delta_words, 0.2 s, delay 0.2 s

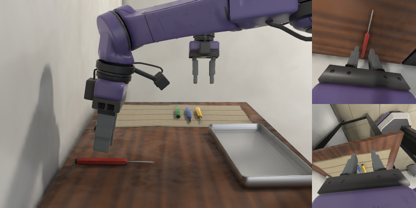R 154 205 1256, -1 97 -26, 100 0 -3, 42. L -98 233 705, -18 98 1, -4 1 -100, 31. Base. Camera 280, 0 22 98, 100 0 0

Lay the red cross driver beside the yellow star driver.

R right 0 L left 7 down 29 tipaway 0 B500500500
